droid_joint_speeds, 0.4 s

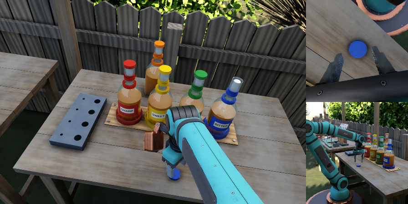R joints 4 -32 143 -4 75 -36, 288 -30 55, -11 -7 -99, -56 83 0, 59. Camera -23 169 691, 70 -19 -69, -18 -98 9

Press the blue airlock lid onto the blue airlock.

[0.00, 0.01, 0.02, 0.00, -0.03, 0.04, 0.47]
